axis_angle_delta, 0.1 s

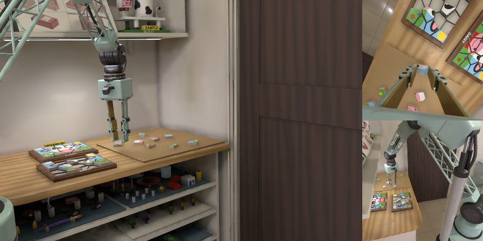R 710 470 79, 3 0 -100, -37 93 -1, 40. Base. Camera -63 -883 425, 62 76 -18, 77 -64 -3

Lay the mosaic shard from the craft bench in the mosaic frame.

position: -6.8 0.8 0.1; rotation: -0.03 0.11 0.99 15.1; gripper: 3.0
base: 0.0 0.0 0.0
